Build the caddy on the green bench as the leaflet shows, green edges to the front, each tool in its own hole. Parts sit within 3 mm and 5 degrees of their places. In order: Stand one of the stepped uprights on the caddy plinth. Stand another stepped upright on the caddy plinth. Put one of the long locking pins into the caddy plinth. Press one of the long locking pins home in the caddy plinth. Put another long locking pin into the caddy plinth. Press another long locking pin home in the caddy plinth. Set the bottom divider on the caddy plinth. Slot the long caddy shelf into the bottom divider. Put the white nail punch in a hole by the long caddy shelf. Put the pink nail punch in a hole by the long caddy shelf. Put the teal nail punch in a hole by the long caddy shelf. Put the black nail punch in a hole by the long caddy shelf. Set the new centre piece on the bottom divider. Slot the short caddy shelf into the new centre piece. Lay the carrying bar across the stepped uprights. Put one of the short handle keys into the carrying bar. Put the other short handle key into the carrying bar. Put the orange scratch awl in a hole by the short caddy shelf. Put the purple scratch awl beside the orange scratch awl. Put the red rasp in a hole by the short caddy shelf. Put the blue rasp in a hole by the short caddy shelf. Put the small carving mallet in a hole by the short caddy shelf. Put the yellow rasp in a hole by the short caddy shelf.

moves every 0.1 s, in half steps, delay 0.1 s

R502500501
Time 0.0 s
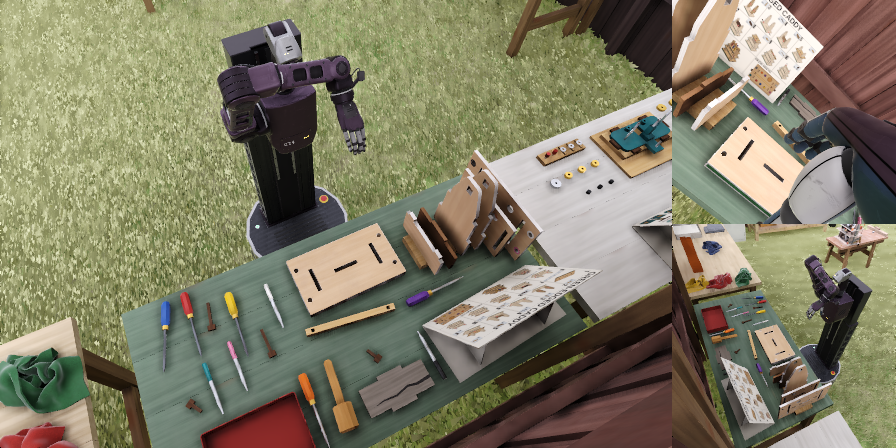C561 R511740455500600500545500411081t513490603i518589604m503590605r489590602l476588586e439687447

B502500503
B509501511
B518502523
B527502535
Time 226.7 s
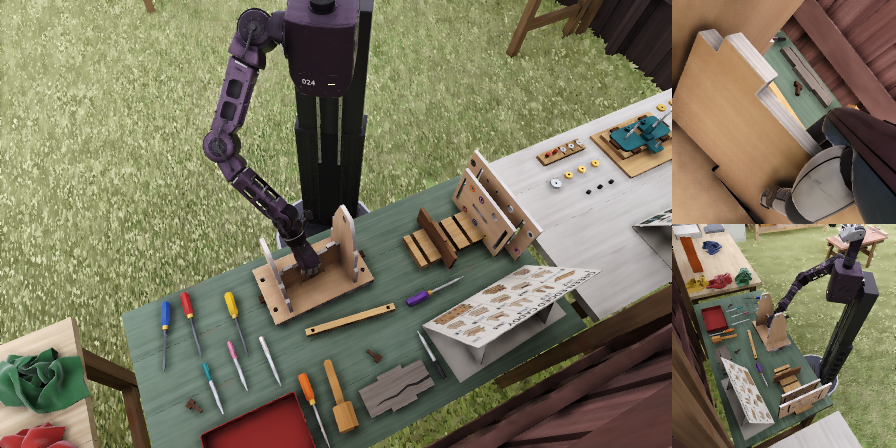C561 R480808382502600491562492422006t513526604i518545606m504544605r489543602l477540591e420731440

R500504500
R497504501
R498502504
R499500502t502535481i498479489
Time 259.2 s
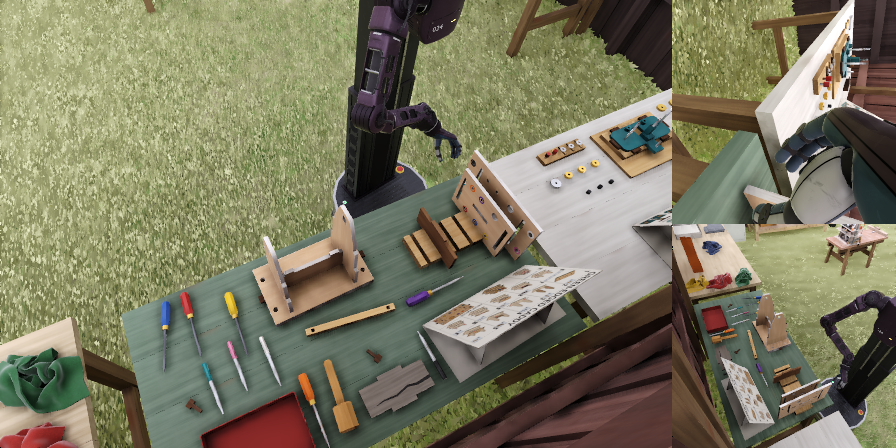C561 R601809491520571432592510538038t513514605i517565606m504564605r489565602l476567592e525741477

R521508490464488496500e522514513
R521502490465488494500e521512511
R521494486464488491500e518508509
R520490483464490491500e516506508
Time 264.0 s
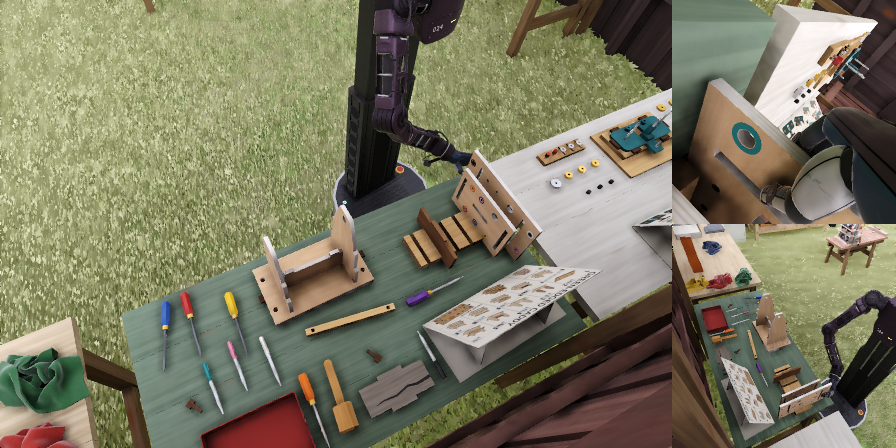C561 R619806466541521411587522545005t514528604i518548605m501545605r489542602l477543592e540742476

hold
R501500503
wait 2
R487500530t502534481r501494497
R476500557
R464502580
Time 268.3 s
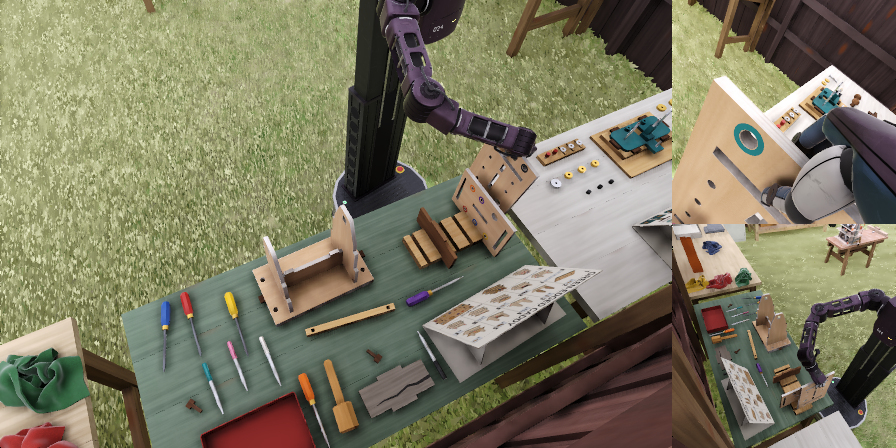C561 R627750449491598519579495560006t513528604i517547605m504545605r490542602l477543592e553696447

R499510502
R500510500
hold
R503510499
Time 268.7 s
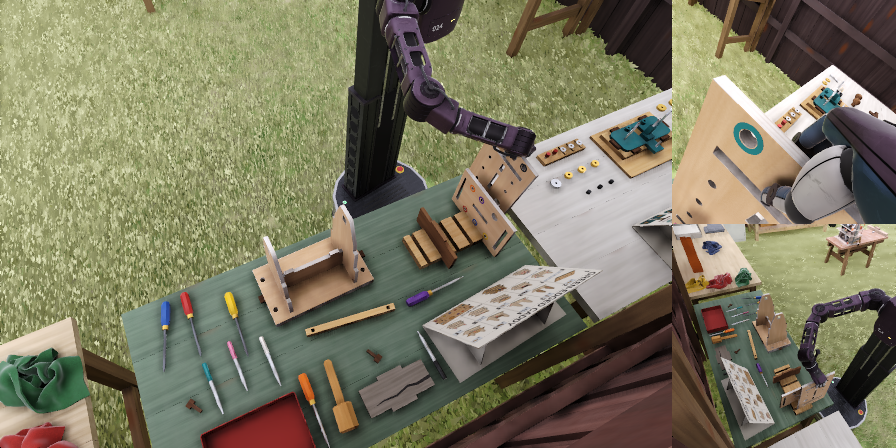C561 R627750450492598519580495560006t513528604i517547605m504545605r490542602l477543592e553696447

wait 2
R503498499
hold
R503500499
hold
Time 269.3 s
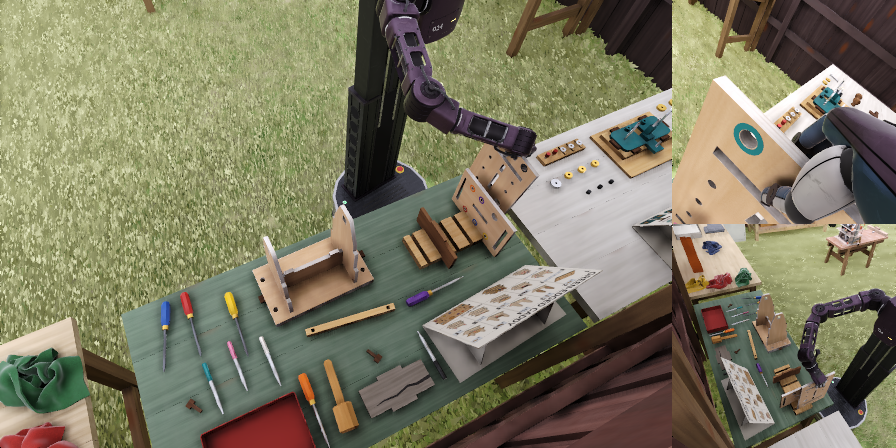C561 R627750449491598519580496560006t513528604i517547605m504545605r490542602l477543592e553696447

hold
hold
R501496503
Rt499534482r501494497
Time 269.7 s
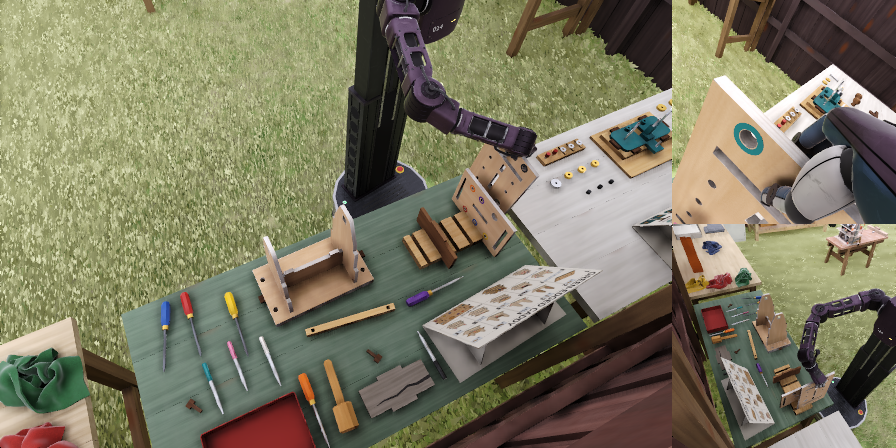C561 R627750449491598519580496560006t513528604i517547605m504545605r490542602l477543592e553696447

hold
hold
R501498503
R501500503t499525489i499486494m500493496r501495498
Rt499508498i500496499m500498499r500499499
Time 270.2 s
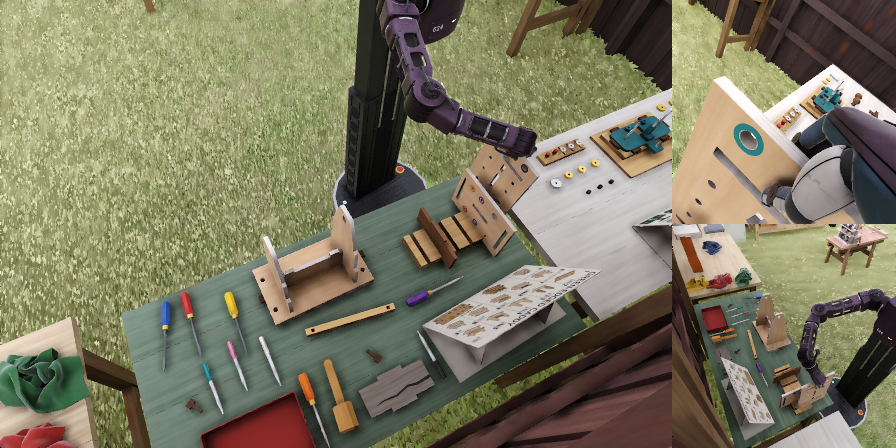C561 R627750449491598519580496560006t513528604i517547605m504545605r490542602l477543592e553696447

Rt500499500i500501500m500501500r500501500l500501500
Rt500497500i501503500m500503500r500504500l500504500
Rt500496500i500505500m500507500r500506500l500506500
Rt499484499i500519499m500519499r500520500l499520500
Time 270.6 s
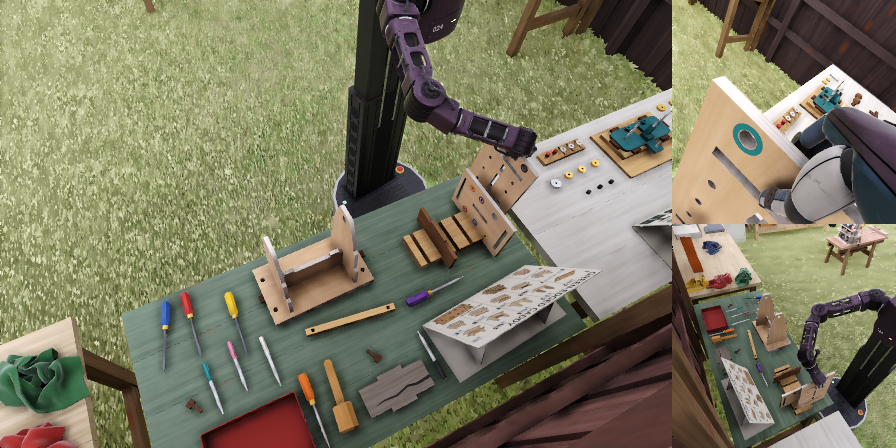C561 R627750449491598519580496560011t513525604i517550605m503547605r490545602l477545592e553696447

Rt499487500i500516500m500516500r500516500l499518501
Rt500492500i500510500m500511500l500513500
Rr500507500l501508499
Rr500505500
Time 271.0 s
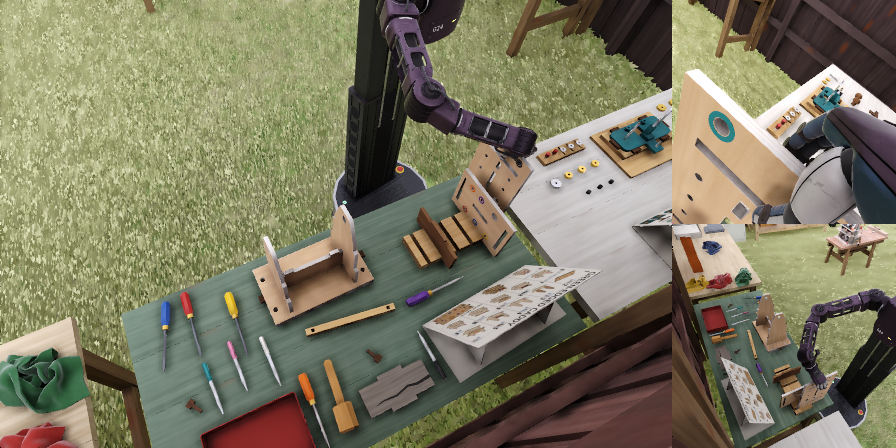C561 R627750449491598518580496560040t513512604i517566605m503565605r490562602l476564592e553696447

R500496504m500501500
R498486504
R498470504
R498450504
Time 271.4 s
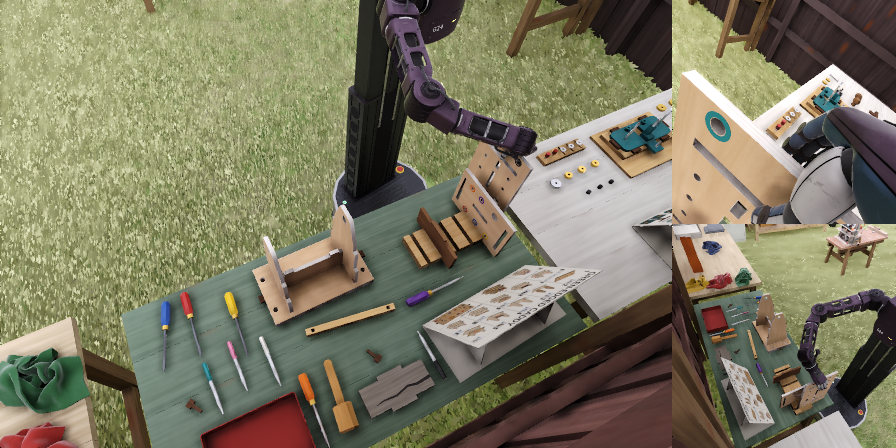C561 R627747449491598518580496560041t513512604i517566605m503566605r490566602l477568591e553695447

R500436504
R500438504
R500452504
R501472503
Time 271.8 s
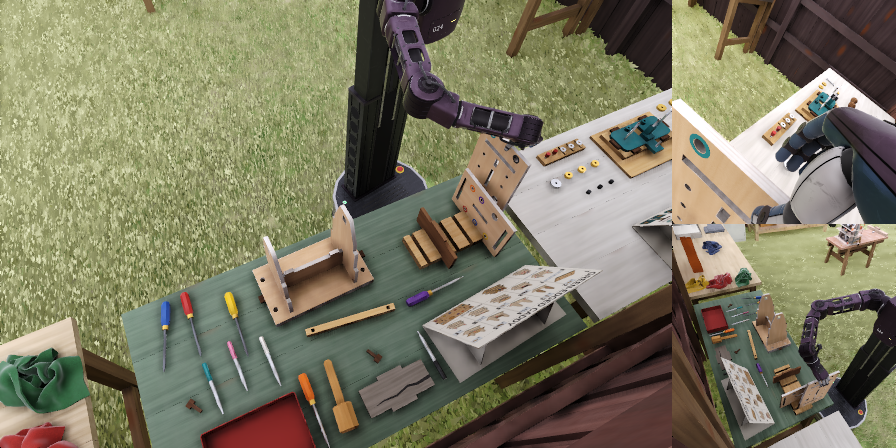C561 R627736450491598518580496560041t513512604i517566605m503566605r490566602l477568591e551689446

hold
hold
hold
R487486489494506495500
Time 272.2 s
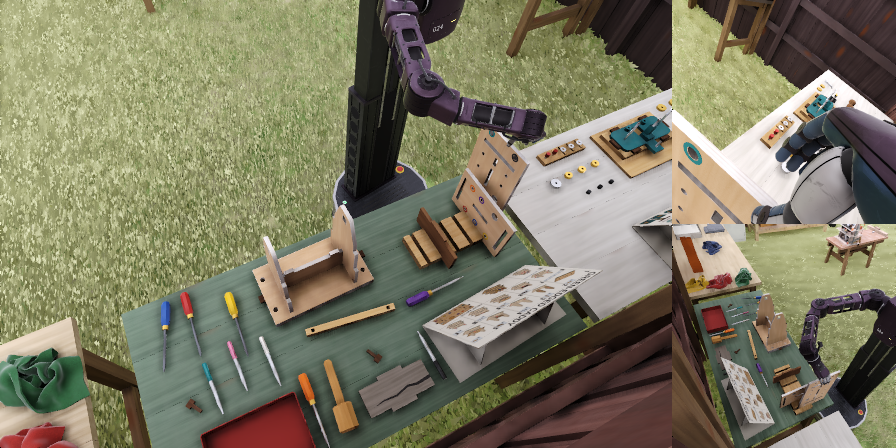C561 R627735449491598518580496560041t513512604i517566605m503566605r490566602l477568591e551689445

R476472477487510489500e451476491
R470466474479512483500
R476472486474510480500
R492484507470506479500
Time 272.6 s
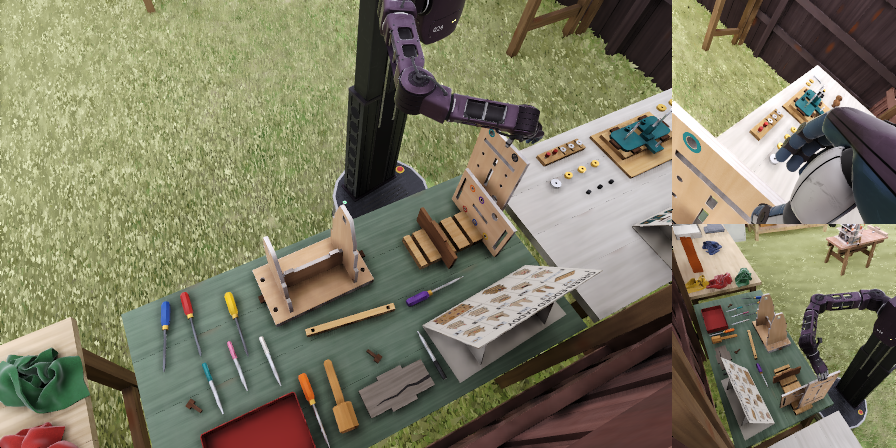C561 R623730445500600509583495556041t513512604i517566605m503566605r490566602l477568591e540684444

R508496529469500478500
R523506547469494478500
R534512562469490478500
R544516573470486479500
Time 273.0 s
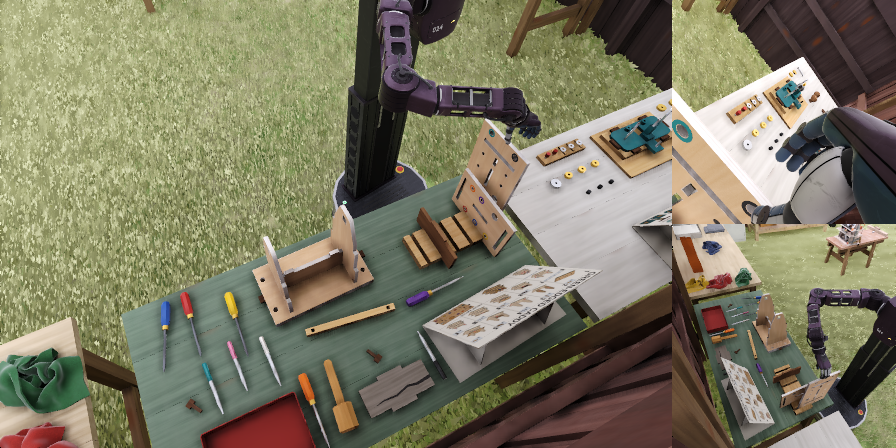C561 R625730450516598487582494557041t513512604i517566605m503566605r490566602l477568591e535684444

R550520583471484477500t500502500r500499500l500498500
R555524590473482478500t500508500i500496500m500498500
R557526596476482477500t500501500i500499500m501500500r500498500
R559528597476482477500t500509499i500495500m500497500
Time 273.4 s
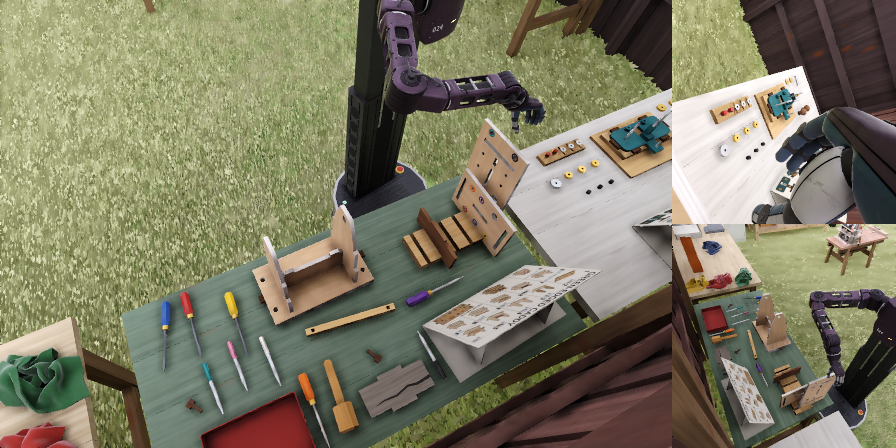C561 R636734465532590471574495567035t513516605i517564605m503565605r490565602l477566591e544688445

R557530596474482476500t500498500i501500500m500499500
R550536592472486475500
R542544586470488474500i500502500
R532550574470492474500
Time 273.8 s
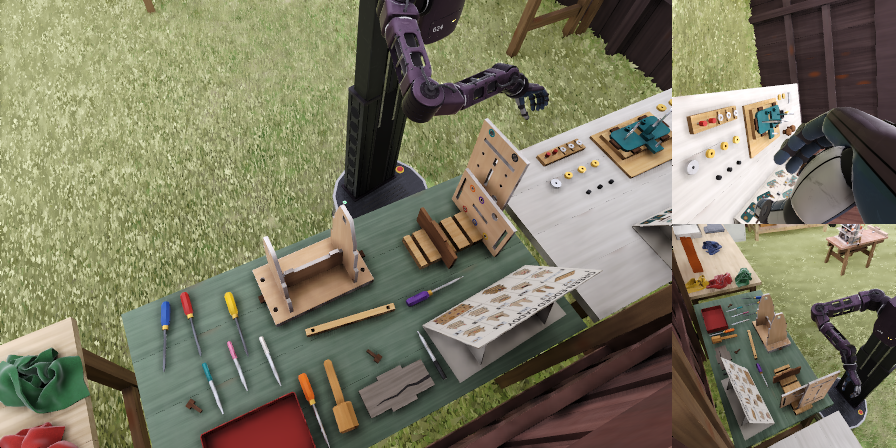C561 R647740483550578461565496576035t513516604i518563605m503564605r490564602l477566591e556703449

R520556564468496475500
R506562550468500475500
R495568538467504477500
R481570524466508479500
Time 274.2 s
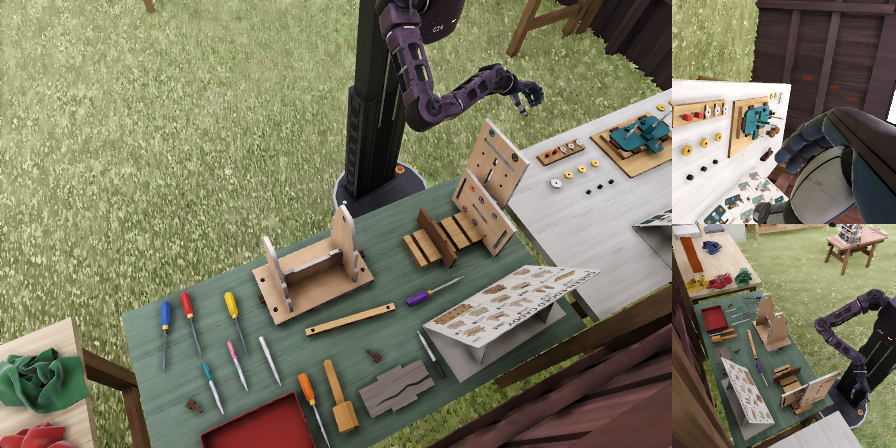C561 R651753495563556446564503577036t513515604i518564605m503564605r490564602l477566591e557723460

R469572513466512479500e453582559
R456574503467514481500
R447576494468516484500
R440576486467518486500
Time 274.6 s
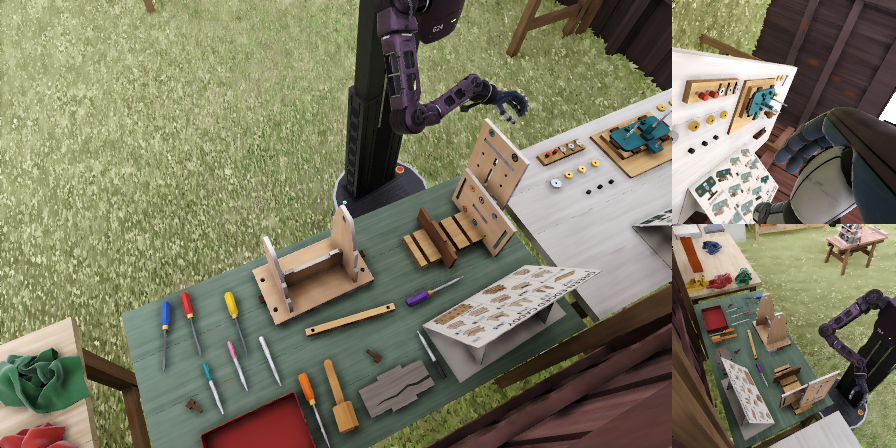C561 R644765496563537432570510571036t513515604i518564605m503564605r490564602l477566591e546738472

R432574479467520486500
R426572474469520487500e435532550
R420572471470522489500e444522541
R419568470470522492500e455516536
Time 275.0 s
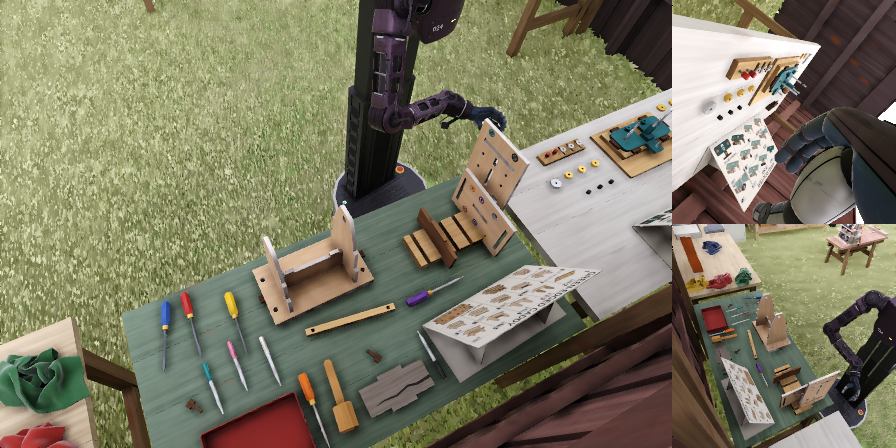C561 R630780491556515418580516558036t513515604i518564605m503564605r490564602l477566591e532745482

R419564470472522493500e463514533
R430552474477518493500
R445540479482514496500
R470522487
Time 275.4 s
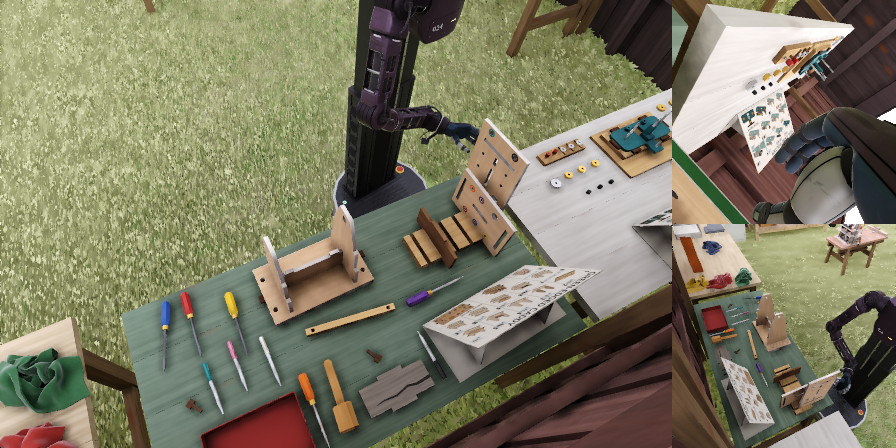C561 R614791485544497410588521543036t513515604i518564605m503564605r490564602l477566591e527747487

R491508496496504500500
R500502500
hold
R502500501
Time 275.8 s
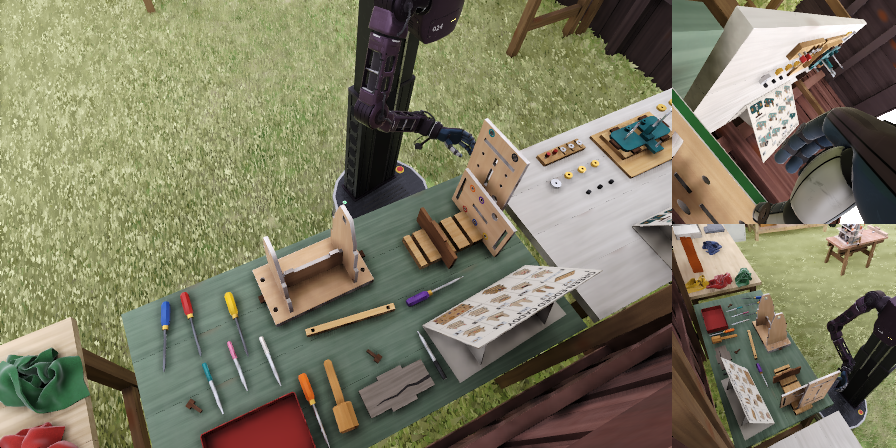C561 R611793484542494409589522540036t513515604i518564605m503564605r490564602l477566591e526748488

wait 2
R503500499
hold
R503500499
hold
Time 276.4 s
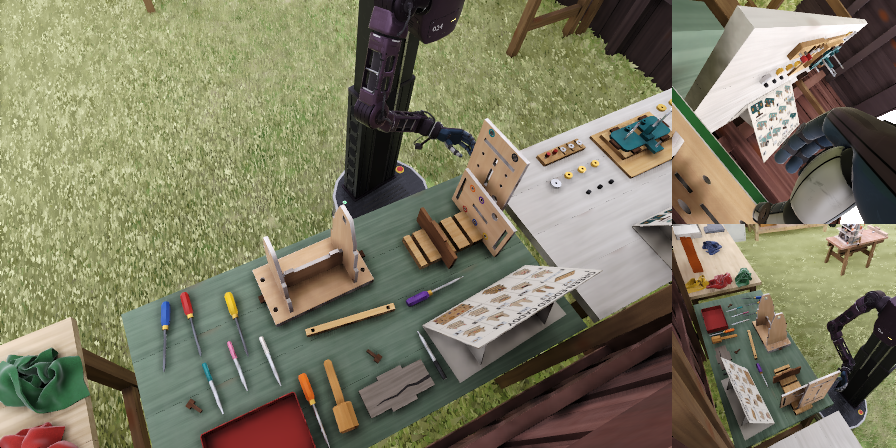C561 R611793483542494409589522540036t513515604i518564605m503564605r490564602l477566591e526748488

hold
hold
R512496481
R522492460
R528492445
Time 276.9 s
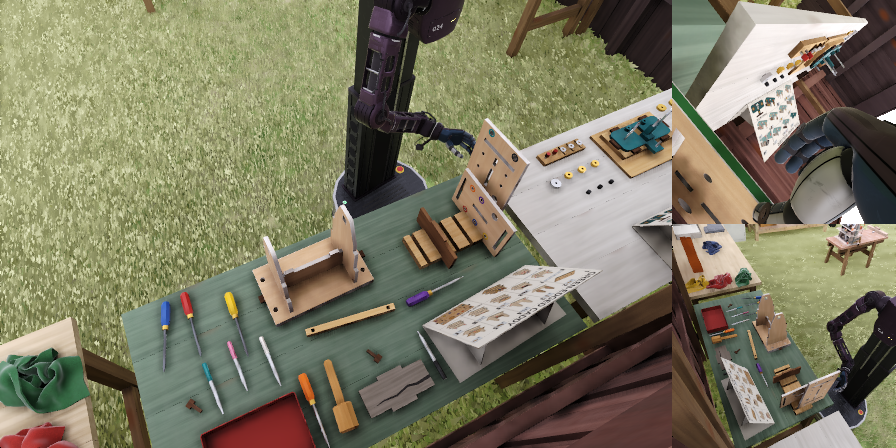C561 R614792478542494409589522540036t513515604i518564605m503564605r490564602l477566591e527747486

R530496441
R530496439
R530496441
R528496445
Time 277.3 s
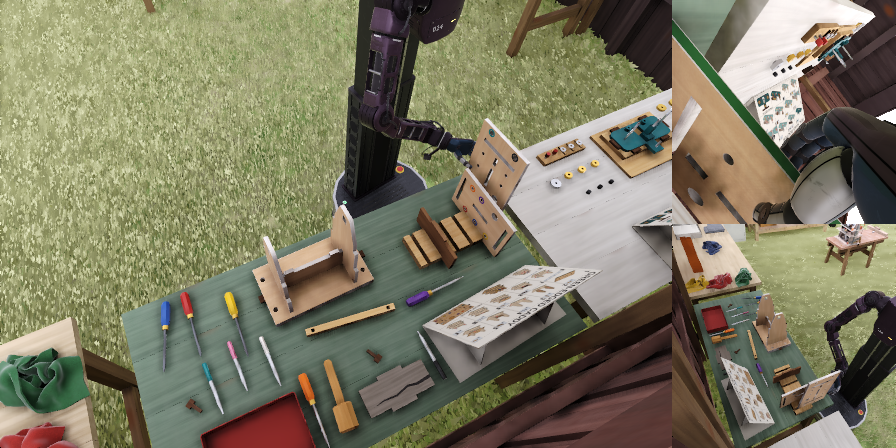C561 R619791466542494409589522540036t513515604i518564605m503564605r490564602l477566591e531745481

R525496450
R517498470500500500500
R507498490
hold
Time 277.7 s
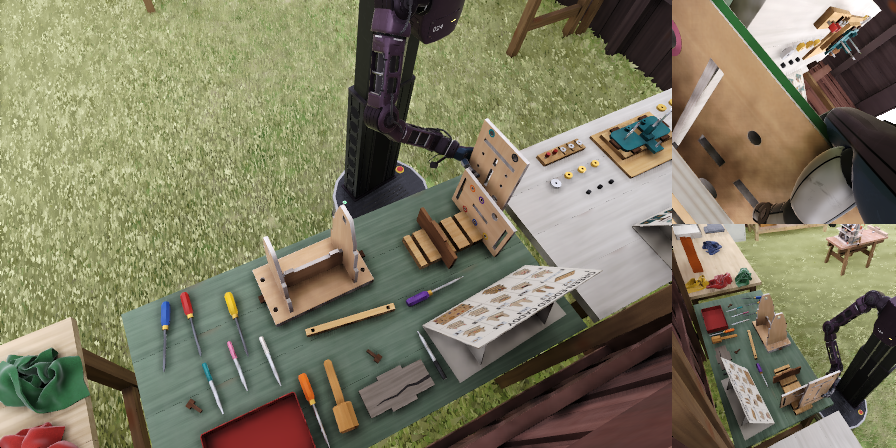C561 R622791460542494409589522540036t513515604i518564605m503564605r490564602l477566591e533743479

Rt500505500i500495500m500495500r500495500l500494500
hold
Rt500505500i500495500m500495500r500495500l500494500
Rt500504500i500495500m500495500r500494500l500495500
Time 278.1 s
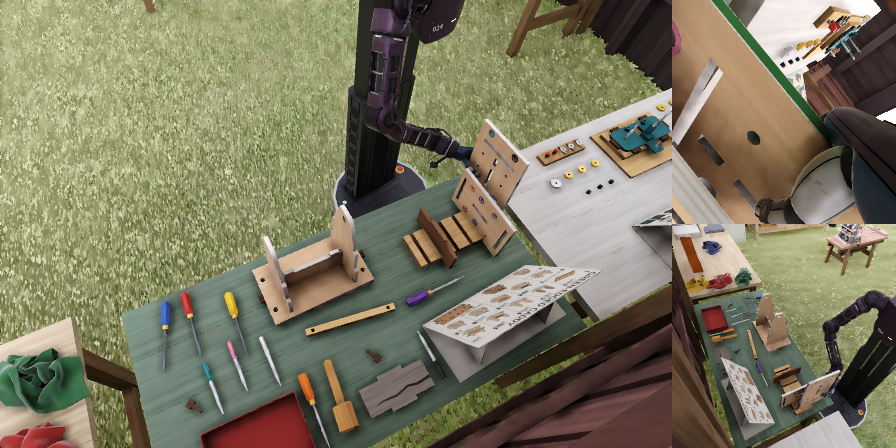C561 R622791461542494409589522540027t513520604i518559605m503559605r490559602l477560591e533743479

Rt499504500i500495500m500495500r500494500l500495500
Rt499504500i500495500m500495500r500494500l500495500
Rt500504500i500494500m500495500r500494500l500495500
Rt500504500i500494500m500495500r500494500l500495500
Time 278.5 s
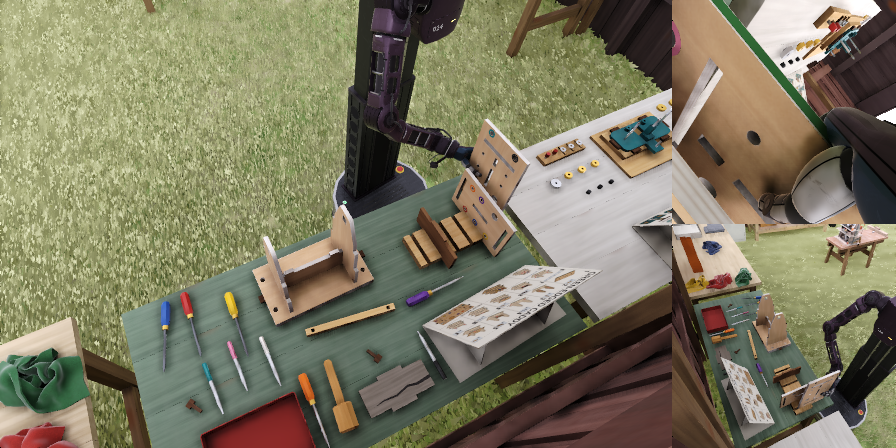C561 R622791461542494409589522540015t513524605i518552606m503552605r490551603l477553592e533743479

Rt500505500i500494500m500495500r500494500l500495500
R502500501t500499500i500494500m500495500r500494500l500495500
Rt500499500i500499500m500495500r500494500l500495500
Rm500495500l500495500
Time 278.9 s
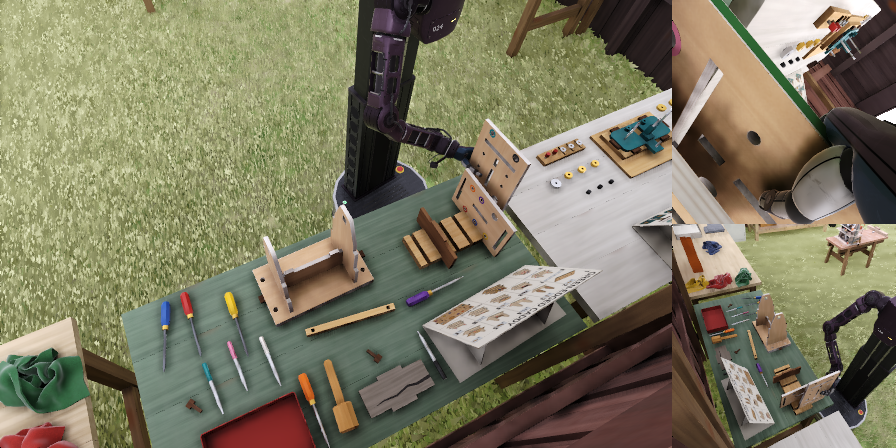C561 R622791461542494409589522540011t512523605i518548606m503546605r490544603l477548592e533743479

Rt500505499i500497499m500500499r500496499l500494500
Rt502518494i499489496m500498498
Rt503531487i499482493m500494496
Rt505537480i498478489m501491495r501495497
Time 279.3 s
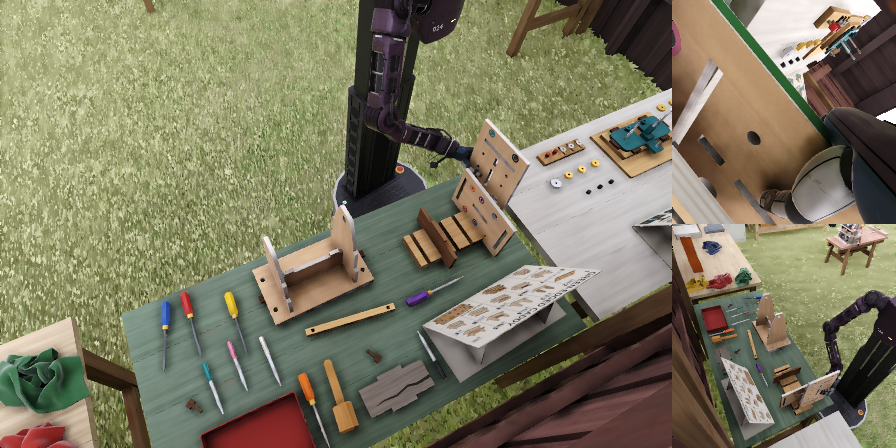C561 R622791460542494409589522540006t513527604i515547606m503545604r489542602l477542592e533743479

Ri500478489r501494497
Ri501477489m501491496l500499500
R502498501t503535481
R502486501e496492489
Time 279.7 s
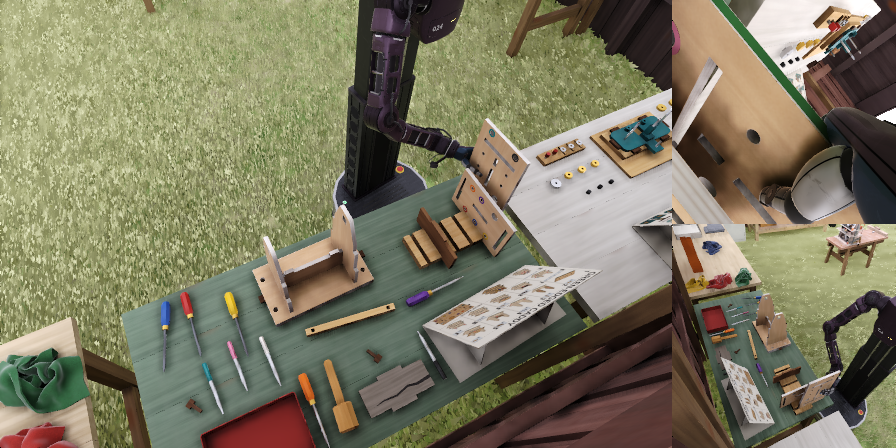C561 R622790461542494409589522540006t514527604i517546606m504544605r489541602l477541592e533743479

R502468501m500491495
R502456501
R501452503
R501454503
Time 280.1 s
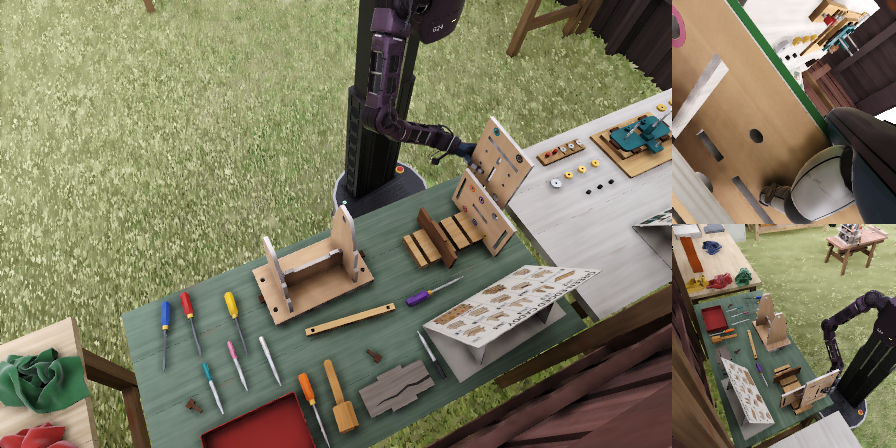C561 R622782461542495409589522540006t515527604i517546606m505544605r489541602l477541592e530741476

R502458501
R502474501
hold
Rt500535481i499477488r502495498
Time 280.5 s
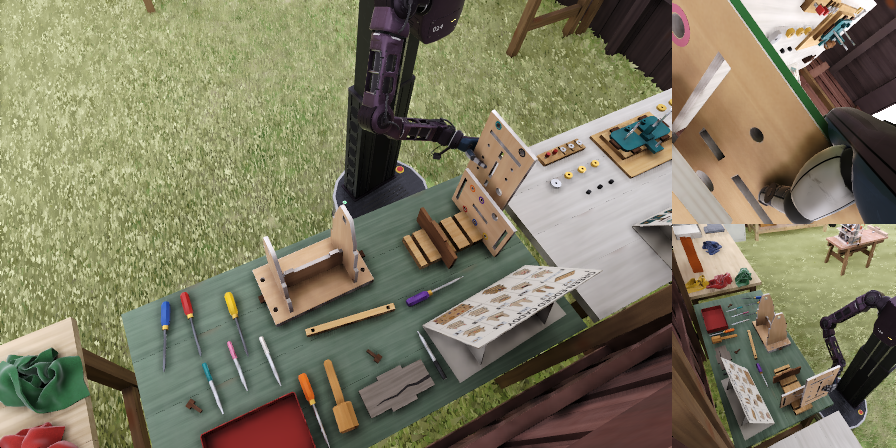C561 R622778460542495409589522540006t515527604i517547606m505544605r489540602l477541592e528739475

hold
hold
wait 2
R500498504
hold
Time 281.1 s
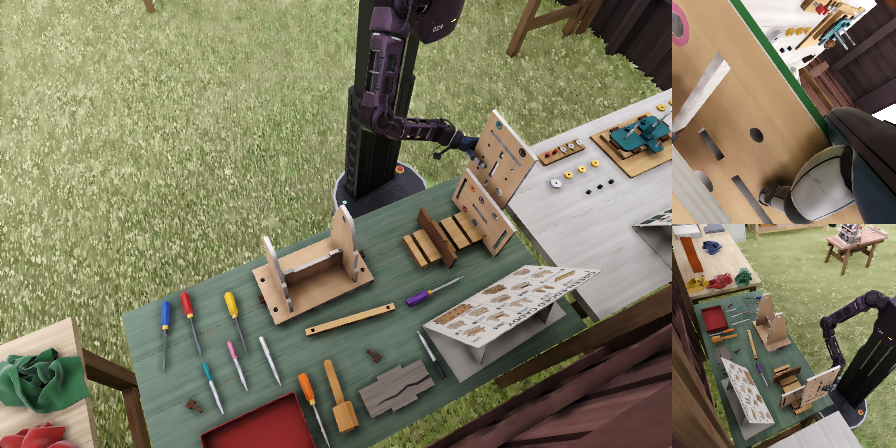C561 R622778461542495409589522540006t515527604i517546606m505544605r490541602l477541592e528740475

hold
hold
R510472498495496506500t499535482r500495497
R518446496490492515500e499472466
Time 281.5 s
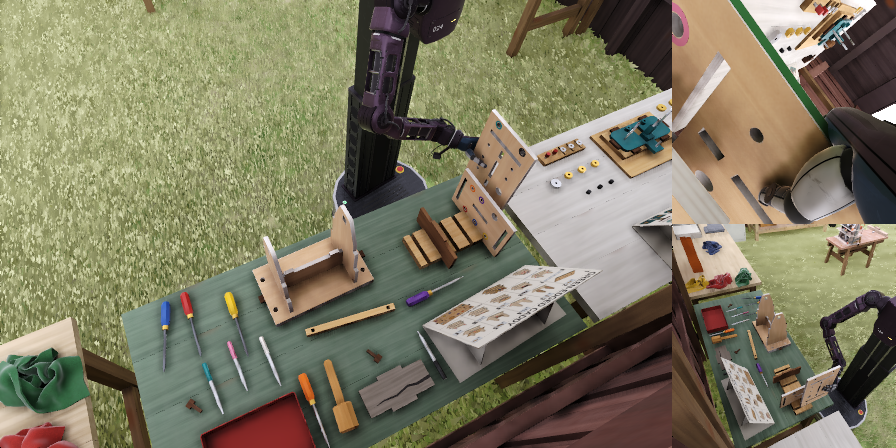C561 R622777461543495410588523540006t515527604i517546606m505544605r490541602l477541592e528739474

R527422491486486524500e503456450
R531414491484484528500e509446442
R532410489481482529500e515438438
R530414493481482529500e523432440
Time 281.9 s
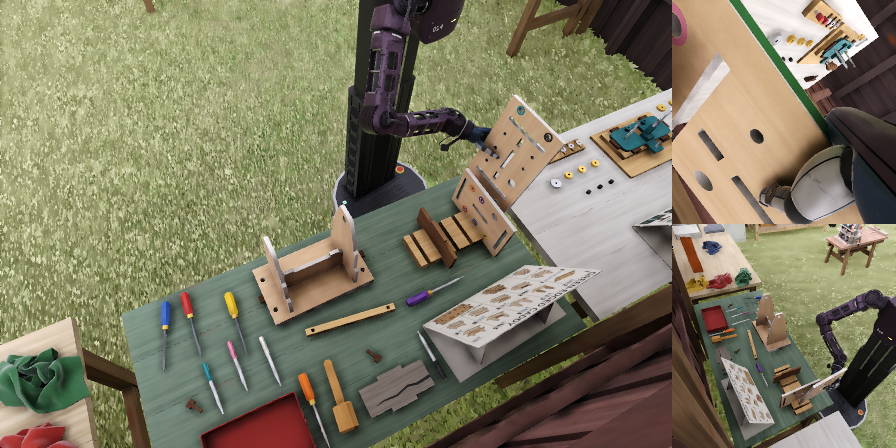C561 R628761458553494415578542546006t514527604i517546606m505544605r489541602l477541592e530729463

R526418493479482530500t499535482r502494497
R524424492479482530500
R521430490478482527500
R521434490476482526500
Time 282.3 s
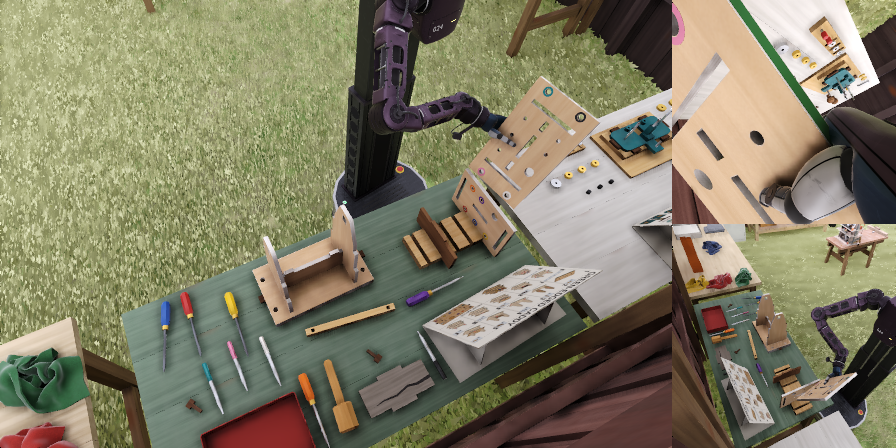C561 R633746457564495423561563547006t514527604i517546606m505544605r490541602l477541592e535714453

R518438491476482526500
R517442493476482526500
R513446491475482523500
R513450491475482523500
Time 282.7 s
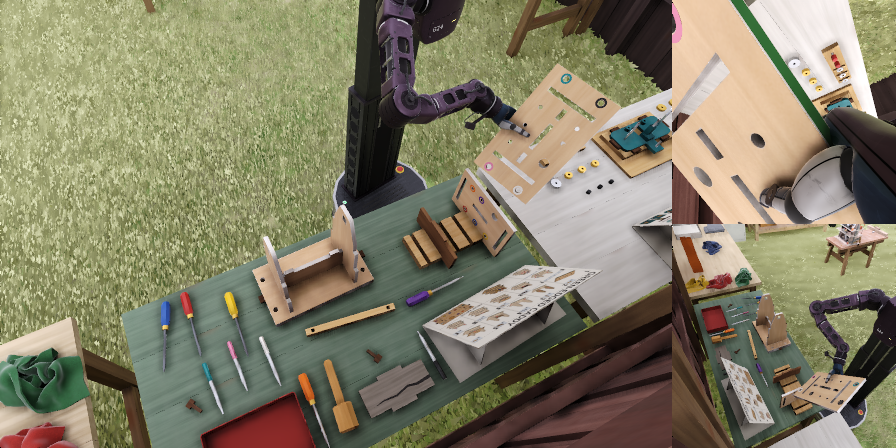C561 R637734454575495434540582541006t513527604i517546606m505544605r490542602l477541592e540698446

R512454490473482522500
R511460492473484522500e521426490
R511466492472484520500e519430494
R511468492472482520500
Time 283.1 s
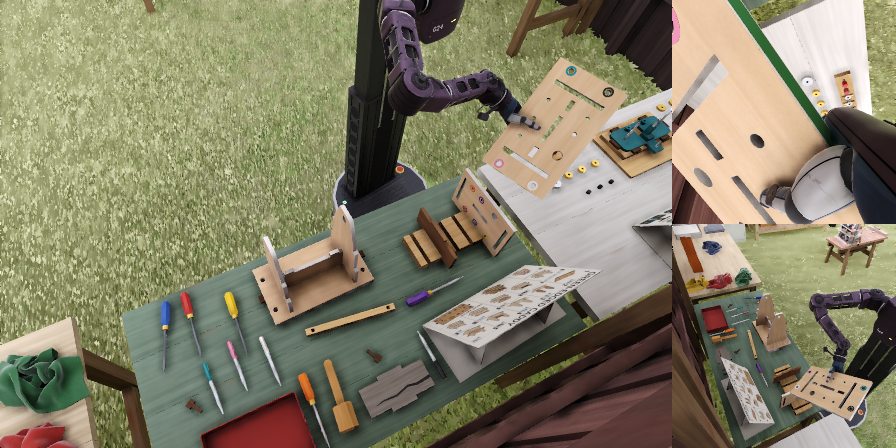C561 R639727453582496443525592530006t513527604i517546606m505544605r490542603l477541592e544683444

R510472494470482519500
R508476493471482517500
R508480493471482517500
R508484493470482516500
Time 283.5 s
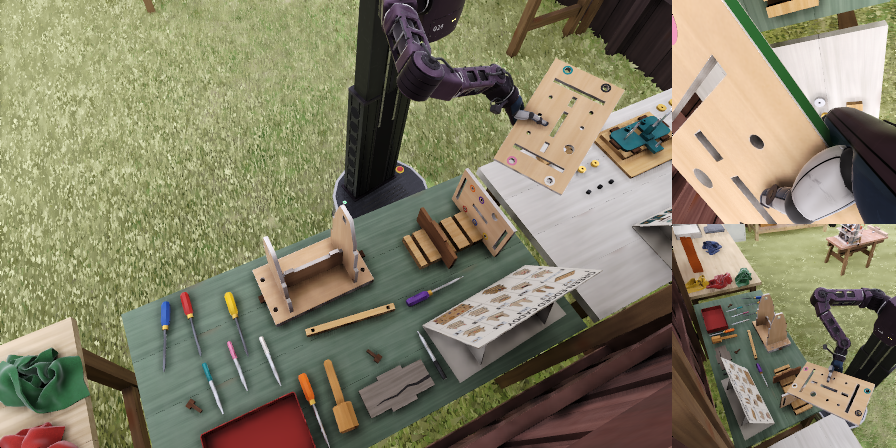C561 R641722451590498457507599511006t513527604i517546606m505545605r490542603l477541592e547672444

R507488495468482515500
R507494495469482513500
R508498497469482513500
R508500497470484512500
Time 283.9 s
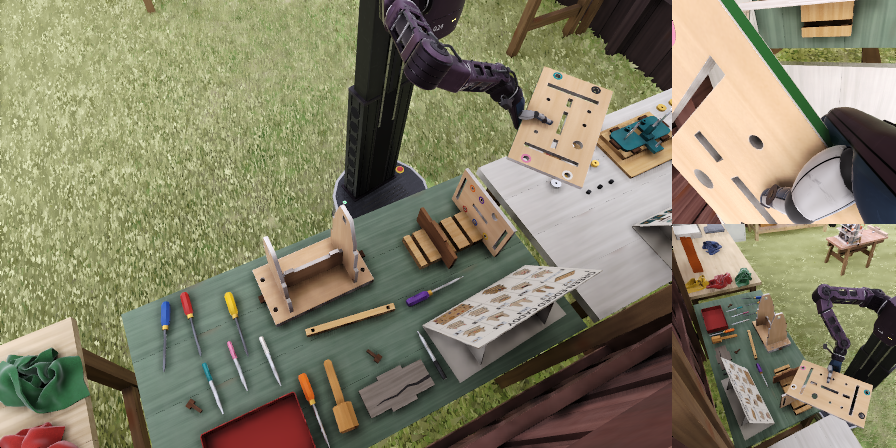C561 R642722449595499468498600492006t513527604i517546606m505545605r490542603l477541592e550666446

R507502499473486509500
R504502500479488507500
hold
R501498503
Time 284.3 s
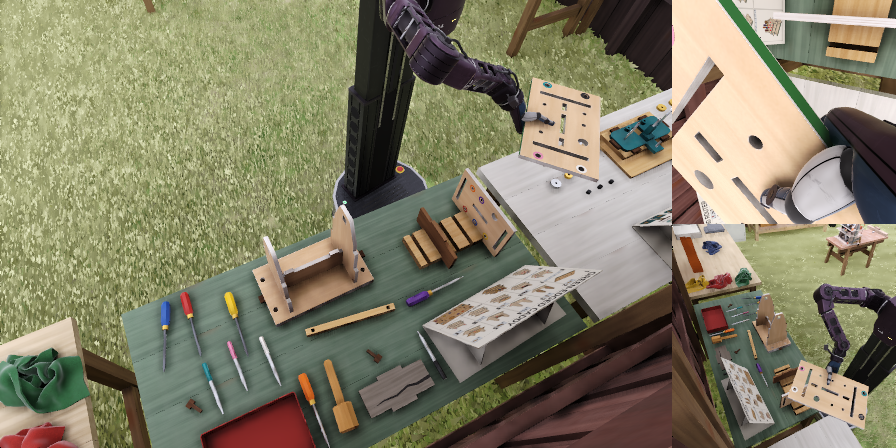C561 R644723449597500476494597477006t513527604i517546606m505545605r490542603l477541592e553664446

hold
hold
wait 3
R499496506
hold
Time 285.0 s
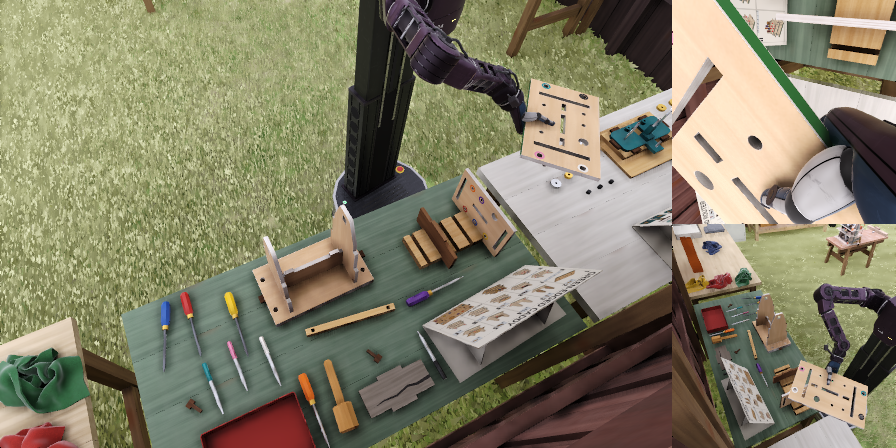C561 R643723449597500476494597477006t513527604i517546606m505545605r490542603l477541592e553664446

hold
hold
B500498497
B501493490
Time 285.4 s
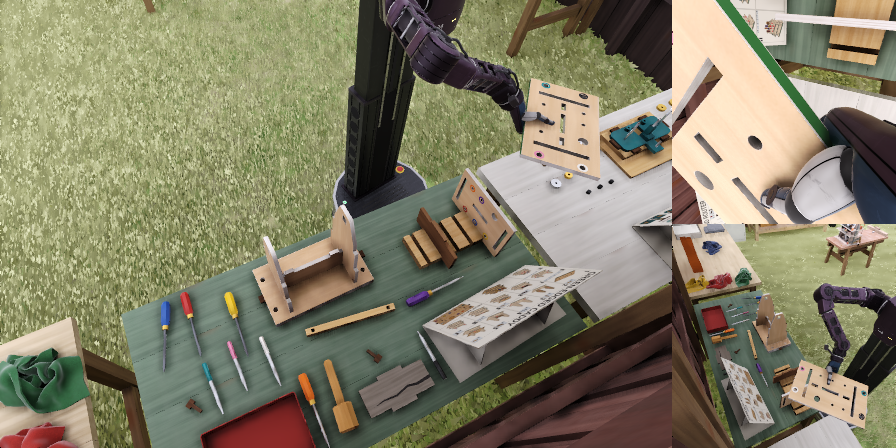C561 R643722449597500475494597477006t513527604i517546606m505545605r490542603l477541592e552664446

B502486479
B503478467
B504470456
B504463447
